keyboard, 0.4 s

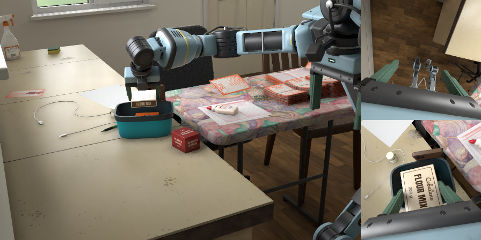R -142 474 1395, -4 87 50, 100 1 6, 84. L 290 311 777, 0 100 0, -41 0 91, 110. Camera 1326, -1 38 93, 100 4 0

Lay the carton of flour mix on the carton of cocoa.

R> d1 f13 w9 e1 x4
